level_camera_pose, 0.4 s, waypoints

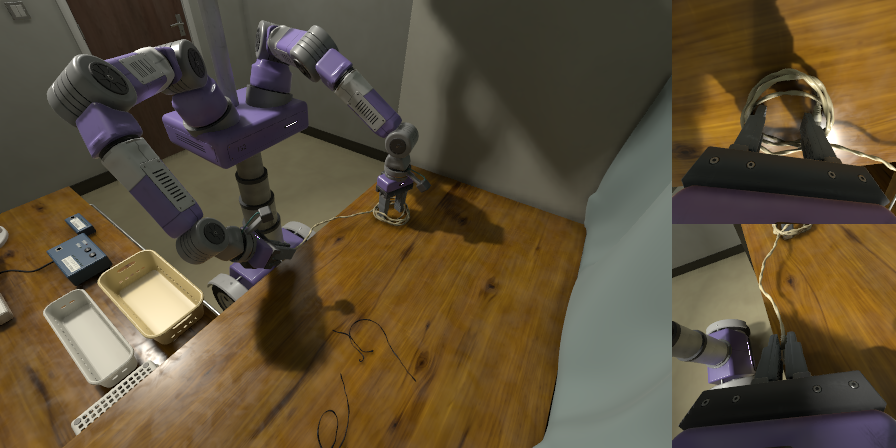R -120 538 507, 55 66 51, 68 1 -74, 11. L 163 567 700, 0 100 0, -85 0 -53, 49. Camera 579, 0 66 75, 100 0 0
R470634377555566551568501426011 L541642425500600500415500447049

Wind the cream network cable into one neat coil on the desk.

R465634373554568550568500426000 L541642425500600500415500447070
